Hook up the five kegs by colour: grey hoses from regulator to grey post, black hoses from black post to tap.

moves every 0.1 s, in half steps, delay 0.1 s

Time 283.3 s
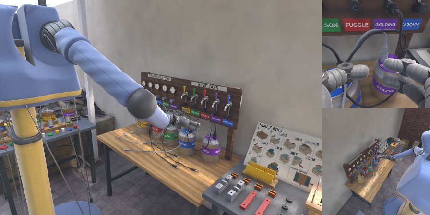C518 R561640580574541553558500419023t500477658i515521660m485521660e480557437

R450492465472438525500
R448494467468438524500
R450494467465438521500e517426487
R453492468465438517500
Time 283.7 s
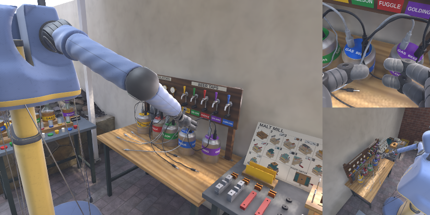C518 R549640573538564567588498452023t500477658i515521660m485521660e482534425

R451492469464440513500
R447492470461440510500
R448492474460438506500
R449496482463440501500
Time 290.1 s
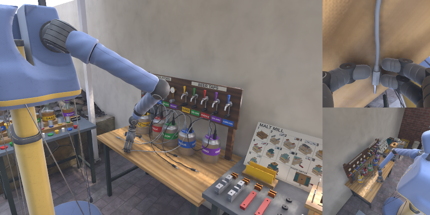C518 R437710610482598499487496401015t500481658i515517660m485517660e497564533

Rt500503500i500496500m500495500
Rt500499500i500496500m500501500
Ri500496500m500501500
Ri500495500
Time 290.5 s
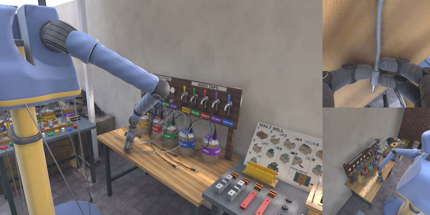C518 R437710610482598499487496401010t500482659i515513660m485515660e497563533

R498500501i500495500
Ri500495500
Rt500502500i500500501
Rt500511495i500494497m500493497
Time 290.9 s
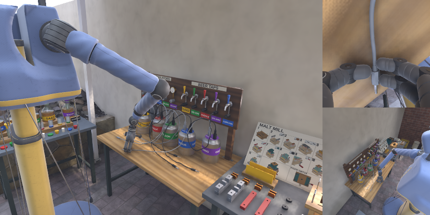C518 R437710610482598499487496401010t500480659i515509660m485516660e497564533

Rt500519489i500488492m500485492
Rt500524484i500482488m500480489
hold
Ri500481488m500480489
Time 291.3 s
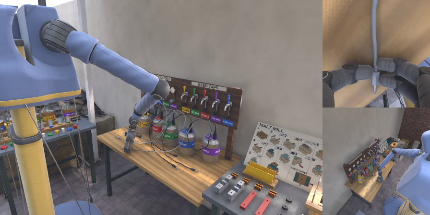C518 R437710610482598499487496401006t500484658i515509660m485515660e497564533

Rt500523485
hold
hold
R498466499
R500428500499502498500
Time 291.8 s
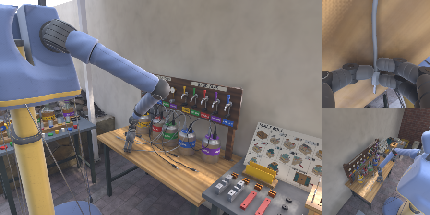C518 R437709610482598499487496401005t500484658i515509660m485515660e497563533

R511398507500514500500t500521486i500482489m500480489e530446483
R522390512500528500500t500523484i500480488m500479488e533442471
R535400519500542500500e526454463
R544418522500554500500m500479487e520466456
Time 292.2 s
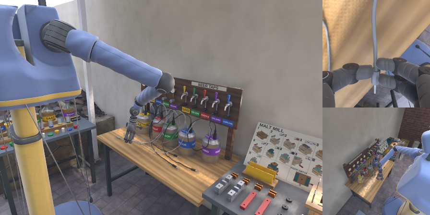C518 R441687612483598502472497404005t500484659i515509660m485515661e504553528

R547428525501558502500t500524483i500480487m500478487e517470459
R547430525501558502500
R549428525502560499500
R547430525501558498500
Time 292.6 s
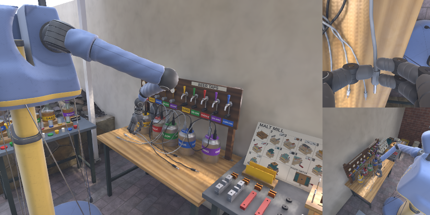C518 R452672617485598510433497426005t500484659i515508660m485515661e508546519

R545430524499558498500
R545430526500558500500
R547428525501558498500e510468491
R547428525501558498500e510466497
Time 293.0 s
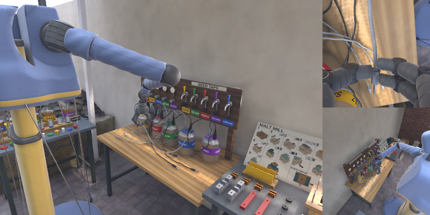C518 R463657623492598516408498462005t500484659i515508660m485514661e510541514

R545430526499560498500e509470503
R546430528499560498500e509472510
R546428528499558498500e509468516
R544430527499558498500
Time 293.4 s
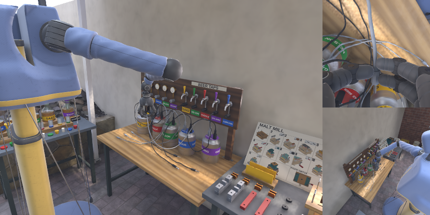C518 R474641629501598518400500507005t500484659i515508660m485514661e512533515

R544430527499558498500
R548430529499558498500
R558434539499558498500e505458544
R563444550498554499500e506432563
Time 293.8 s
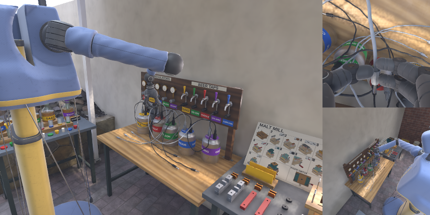C518 R486626635509598516413500550005t500484659i515508660m485514661e513526521

R571468562498540499500e505406574
R578490573499524498500e498410578
R567502563499512498500e493456561
R550508548e493496538
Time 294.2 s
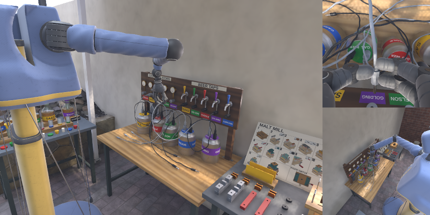C518 R503621649514598511430502571005t500484659i515508660m485514661e514508537

R524510524e495510518
R506502507
Rt500523484i500481488m500479488
R496496499t500520487i500483490m500482490
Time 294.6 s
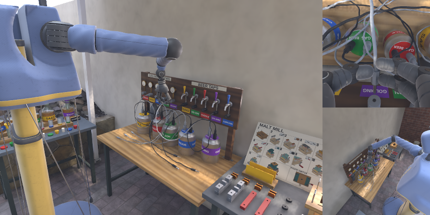C518 R508623654514598511430502571005t500484659i515508660m485514661e513507542

Rt500518489i500485492m500484491
Rt500518488i500485491
R496498501
hold
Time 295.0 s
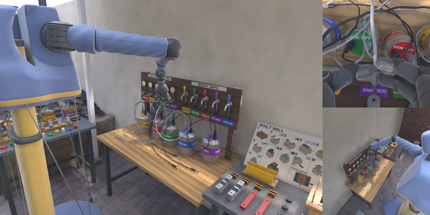C518 R508623654514598511430502571005t500484659i515508661m485514661e513507542

hold
hold
hold
R496498501
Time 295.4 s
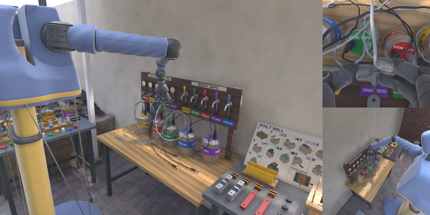C518 R508623654514598511430502571005t500484659i515508661m485514661e513507542

hold
hold
R496496499
hold
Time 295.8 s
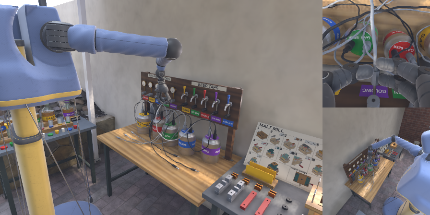C518 R508623654514598511430502571005t500484659i515508661m485514661e513508542

hold
hold
hold
R507494510497500503500
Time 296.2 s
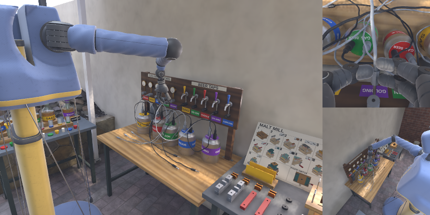C518 R508623654514598511430502571005t500484659i515508661m485514661e513508542

R518490520493500506500
R518492520
R510496514
R506496507
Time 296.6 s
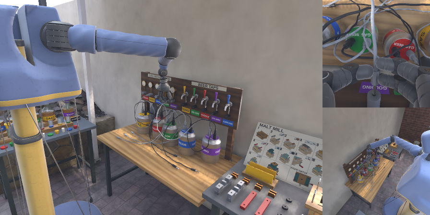C518 R512622657511599508430502571005t500484659i515508661m485514661e512507546

R504494507
hold
Rt500519488m500484491
hold
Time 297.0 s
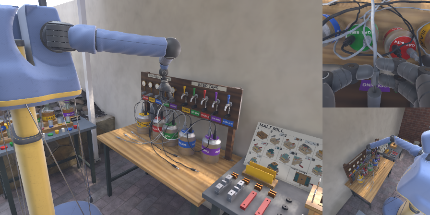C518 R513622659511599508430502571005t500484659i515508661m485514661e511507548

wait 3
R498496499
hold
hold
R504494505t500521486i500483489m500481489
R510494512t500519488i500484491m500483491
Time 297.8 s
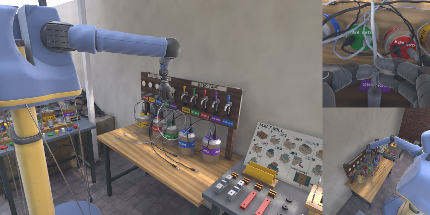C518 R513622659511599509430502571005t500484660i515508661m485514661e511507548

R512496517t500520487i500484490m500482490
R516496520t500522485i500482489m500480488
R516496520t500524483i500480487m500478487
R521494523t500525482i500479486m500478486
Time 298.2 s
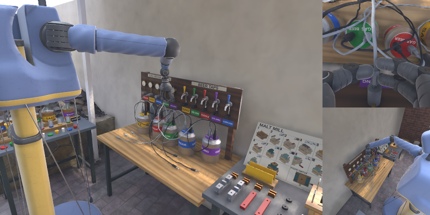C518 R515622661511599508430502571005t500484660i515508661m485514662e511507550

R522496525
R516498518m500477485
hold
hold
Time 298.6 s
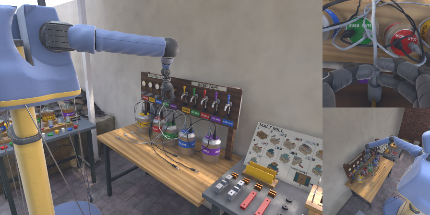C518 R517622663511599508430502571005t500485660i515508661m485514662e510507553

R507496508
R501496502
hold
hold
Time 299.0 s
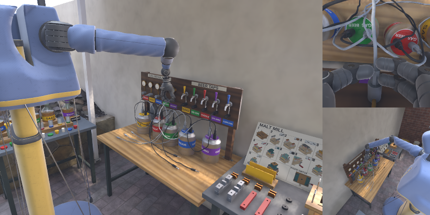C518 R517622663511599508430502571005t500485660i515508661m485514662e510507552

Ri500479487m500478486
Rt500518487i500487491m500484490
Rt500504495i500501496m500497495
Rt500493500i500512499m500506498
Rt500492500i500513500m500508498
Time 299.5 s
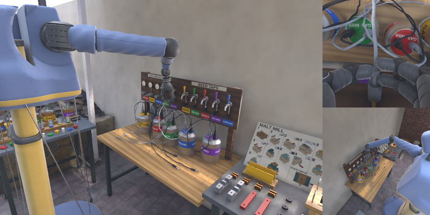C518 R517622663511599508430502571006t500484659i515510660m485515661e510507552

Rt500491501i500513501m500508499
R494496500t500496500i500506501m500504500
Ri500501500
Rt500501500
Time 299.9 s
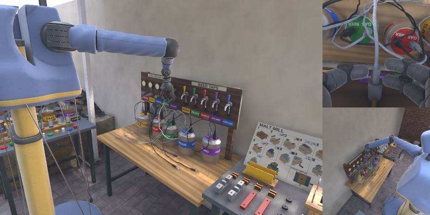C518 R518622663511599509430502571024t500476659i515523660m485522660e510507552

Rt500501500
hold
hold
R475482478e506492479
R447466455500498500500e513480461
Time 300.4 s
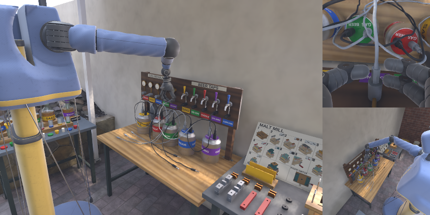C518 R517622663511599509430502571023t500477659i515522660m485522660e510507552

R417460448500488500500e513458461
R393468451500478500500e510454470
R379480467501466502500e504474486
R371500482499456502500e501498498
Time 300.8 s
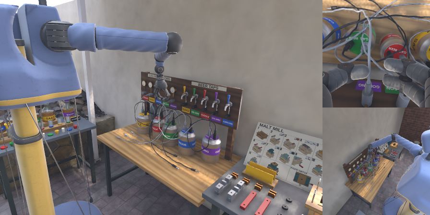C518 R501614653511599511424502565023t500477659i515522660m485522660e513498543

R377516495499454502500e496510516
R385530499499454502500e495532518
R386546503501450502500e492556521
R392560508501450502500
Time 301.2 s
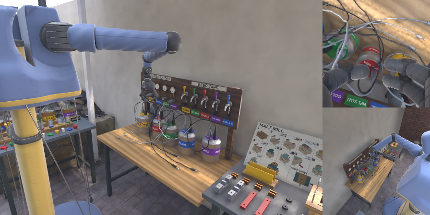C518 R475618650506599513407501536023t500477659i515522660m485522660e512500546

R398576510501452504500
R405582516501452504500
R407588517501452502500e478558544
R412590518502452501500e473556548
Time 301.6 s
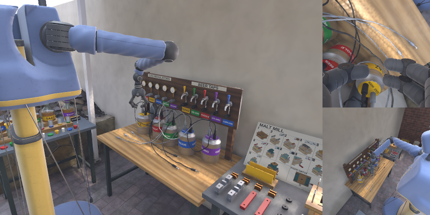C518 R452634653499599515400499498023t500477659i515522660m485522660e509514555

R412592518502452501500
R415592517501454502500
R414592520501454502500
R414592520502454501500
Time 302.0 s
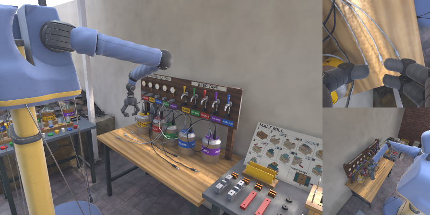C518 R433655657492599514407498462023t500477659i515522660m485522660e501526567

R417590517502454501500e452554556
R419592516501456502500e447552560
R427598516501462502500e443558555
R439604512501468502500
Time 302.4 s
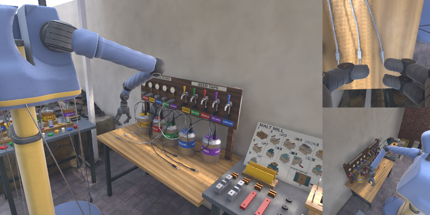C518 R414676661486599510427497432023t500477659i515522660m485522660e490539581

R463592509502480499500
R484574503502492499500
R498544499
hold
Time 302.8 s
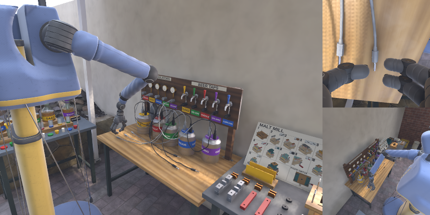C518 R406697663484598507439496421023t500477659i515522660m485522660e479552588

hold
R498496501500500500500
hold
R498500501
R506520498
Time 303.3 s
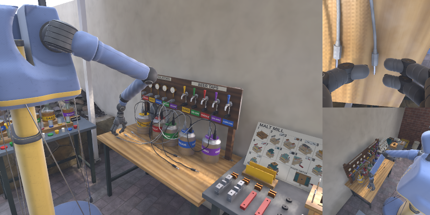C518 R406699663484598508439496421023t500477659i515522660m485522660e479553588

R515542495
R514552498
R508548498e482524503
R501530498499498498500e485514507
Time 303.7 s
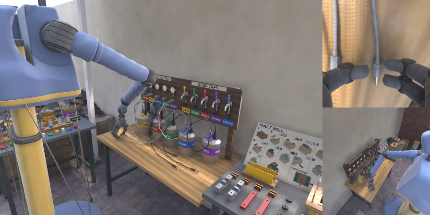C518 R408707662484598508439496421023t500477659i515522660m485522660e477557587

R498508501e494506502
Re498504499
hold
Rt500502500i500499502m500498501
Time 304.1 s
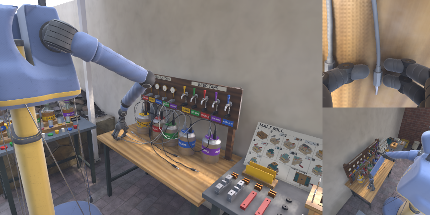C518 R409710662484599507440496420023t500477659i515521659m485522660e475559588

Rt500504500i500496501m500496500
Rt500504500m500495500
Rt500504500m500495500
Rt500503500i500497501m500499500
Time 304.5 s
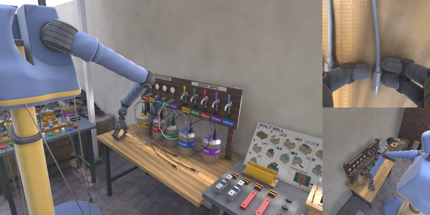C518 R409710662484599507440496420017t500480659i515519659m485519660e475559588

Rt500503500i500497501m500501500
Rt500503500i500497502
Rt500498500i500497502
Ri500497502
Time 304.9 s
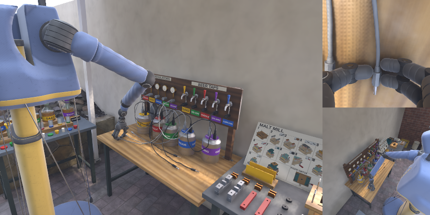C518 R409710662484599507440496420011t500484659i515515658m485518660e475559588

Ri500497501
Ri500496501
hold
Ri500497501
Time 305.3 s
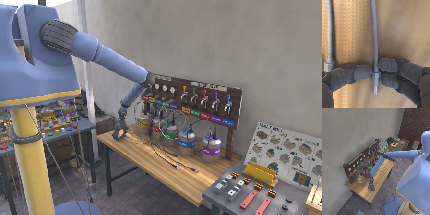C518 R408710662484599507440496420012t500481658i515512659m485519660e475559588

R500500500i500497501
Ri500497501
Ri500497501
Rt500502499i500500501m500499499
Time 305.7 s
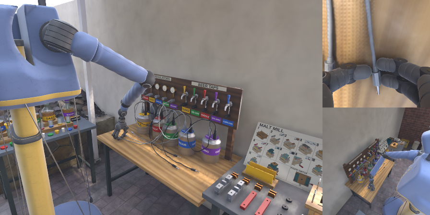C518 R409710662484599507440496420011t500481659i515509659m485519660e475559588

Rt500512494i500494497m500491496
Rt500520488i500487492m500484492
Rt500523486i500483490m500481490
R498500501
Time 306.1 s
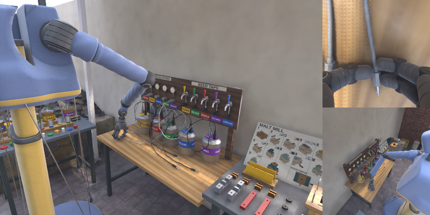C518 R409710662484599507440496420006t500484657i515508659m485517659e475559588

Ri500482490m500481490
Rt500520487m500480489
hold
Rt500521486i500481489
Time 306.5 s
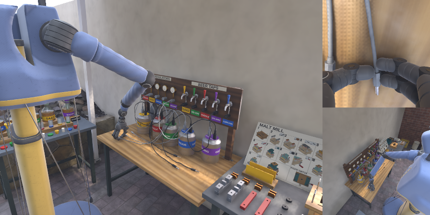C518 R409710662484599507440496420005t500486657i515508659m485517660e475559588

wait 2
R498468501
R500430500502502499500
R507402502502510499500t500519488i500482490m500481490e542444487
R513390500500518500500t500517489i500484491m500483491e543440485
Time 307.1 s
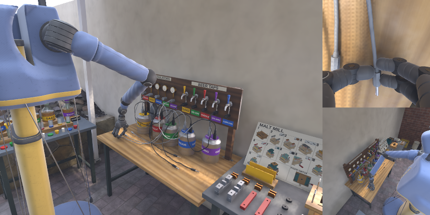C518 R409703662485599508439497421005t500486657i515508659m485517660e478555587

R528388504500534500500t500520487i500482489m500481489e548446471
R542396506500550500500t500522485i500480488m500480488e547454461
R550402506500556500500
R550406506500558500500
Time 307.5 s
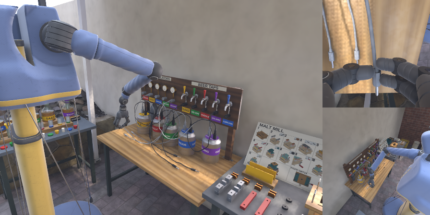C518 R415680663488598513421498439005t500486658i515508660m485516661e489543580

R545408505500558500500m500479488
R546406507499556498500
R548408506499556498500e521452487
R547408509499558498500
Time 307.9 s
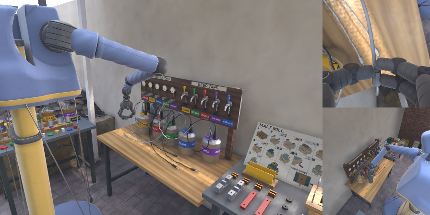C518 R427659664495598517402499478005t500485658i515508660m485516661e496535572

R547408509499556498500
R546410507498556499500
R548408508498558499500
R549408510497558497500e509436510
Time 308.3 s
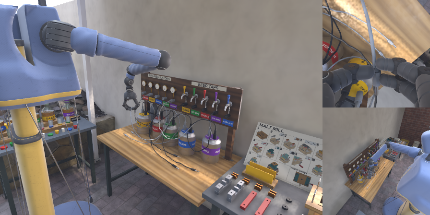C518 R438639666503598518402499522005t500485658i515508660m485516661e500524570

R549414510497556497500e505400524
R555422517497556497500e498372534
R566448532498550499500
R577478548498540499500e485436534
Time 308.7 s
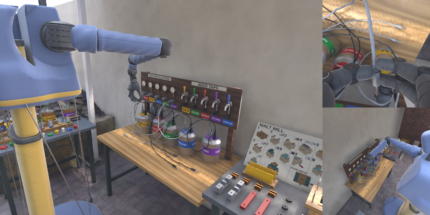C518 R451621668512598513421501561005t500485658i515508660m485516661e501503574

R580506559499526498500e482460537
R578514571499512498500t500521487i500482489m500481489
R560522559t500523484i500480487m500479487
R541514546
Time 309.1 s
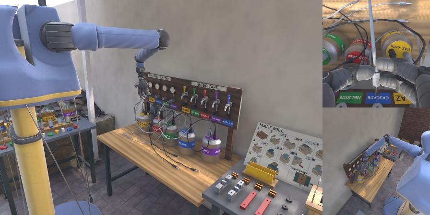C518 R469621681514599509436502577005t500485658i515508660m485516661e497496582

R520506523t500523484
hold
R496498499t500522485i500481488m500480488
Rt500519488i500483490m500483490
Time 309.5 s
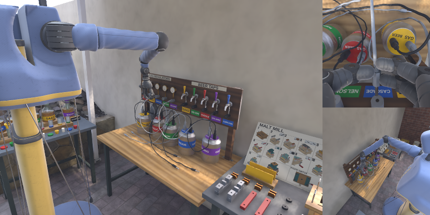C518 R475623687515599509436502577004t500486658i515508660m485516661e496498584

R496500499502500499500t500517489i500485491m500484491
hold
R498498501
hold
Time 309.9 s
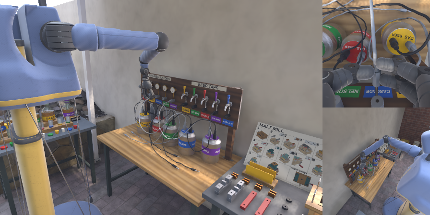C518 R475623687515598510436502577005t500486658i515508661m485516661e496498584

hold
hold
hold
R505494509495496506500
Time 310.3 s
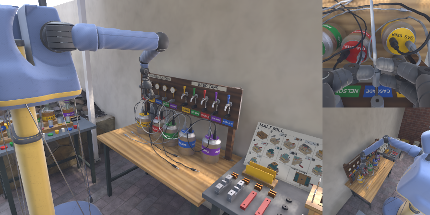C518 R475623687515598510436502577005t500486658i515508661m485516661e496498584

R513492517490494509500
R515494516
R507496510
R506496507
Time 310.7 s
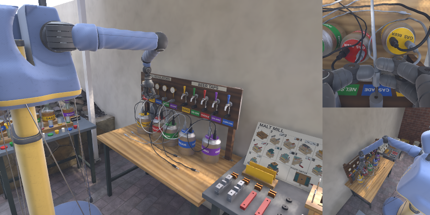C518 R477622690510599506434502575005t500486658i515508661m485516661e494498587

R506496507
hold
R499498502t500518488i500484490
Rt500520487i500482489m500481490
